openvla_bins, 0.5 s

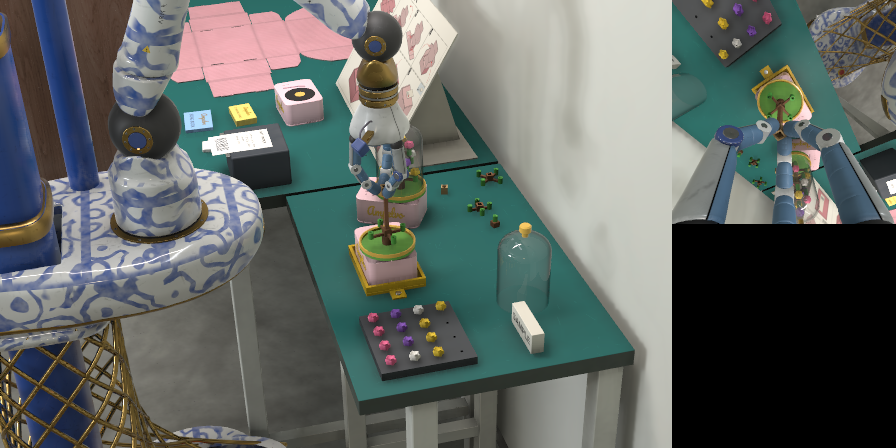R 71 -60 1763, 5 84 53, -64 -39 66, 7, tips 0 -15 147, 7 4 146, -10 7 147. Base. Camera 1053, -5 -85 -53

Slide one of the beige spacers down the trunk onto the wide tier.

129 136 133 128 130 129 0 128 128 128 128 128 128 128 128 128 128 128 128
